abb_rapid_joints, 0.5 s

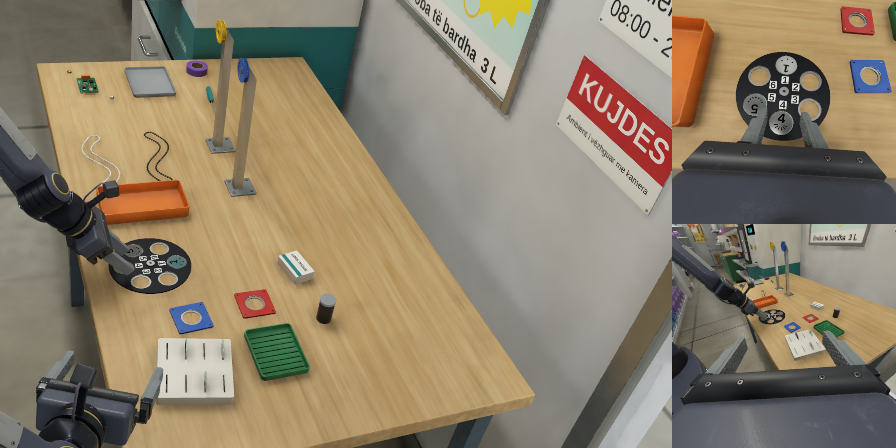R joints 40 -8 -3 127 61 76 50, 355 -236 245, 57 78 -27, 81 -58 2, 110. L joints 17 31 18 122 56 -21 99, 517 196 29, 62 -9 -78, -15 -99 -1, 47. Torso joints 495. Camera 126 -936 1109, 48 62 -61, 85 -49 18
T_ROB_R: MoveAbsJ [39.7,-7.9,-2.9,126.6,61.0,75.9,49.7], vmax, fine, tool0;
T_ROB_R: g_MoveTo 110.0;
T_ROB_L: MoveAbsJ [16.7,30.6,18.4,121.7,56.0,-20.7,99.3], vmax, fine, tool0;
T_ROB_L: g_MoveTo 47.0;
Set_torso [495.1];

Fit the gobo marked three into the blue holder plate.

T_ROB_R: MoveAbsJ [39.7,-7.9,-2.8,126.6,61.1,75.8,49.7], vmax, fine, tool0;
T_ROB_L: MoveAbsJ [4.4,27.2,18.3,121.0,69.5,-23.0,94.1], vmax, fine, tool0;
